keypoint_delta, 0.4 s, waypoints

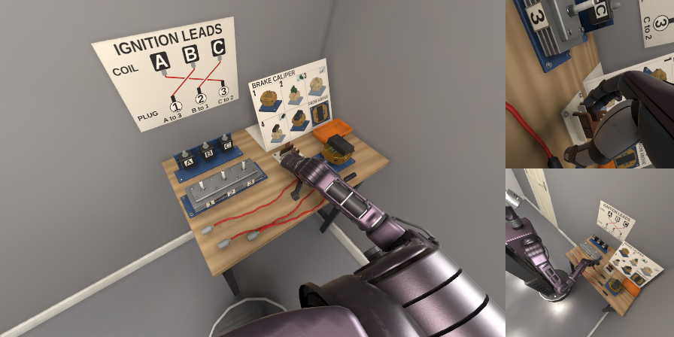R 142 572 446, 33 87 38, -68 -6 73, 53, tips 13 6 105, 20 70 106, 5 72 105, -9 34 55, -18 33 50. Base. Head -23 51. Camera 675, 0 78 62, 100 0 0

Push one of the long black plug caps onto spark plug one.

R596535517495503476525511467t500506500i500493500m500493500r500499501l500500500 B500500500 E500499
